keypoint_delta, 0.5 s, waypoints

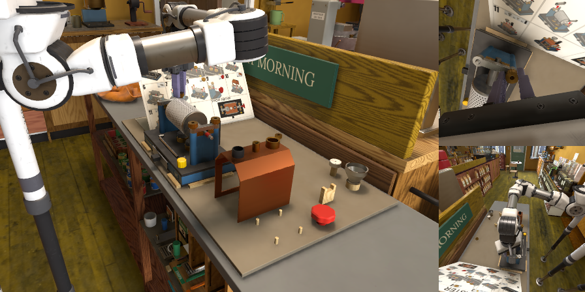R -117 318 980, 0 100 0, 43 0 90, 22. Base. Camera 494, 1 46 89, 100 -2 0

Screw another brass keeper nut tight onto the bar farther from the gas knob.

R501502500497500538501500461 B500500500
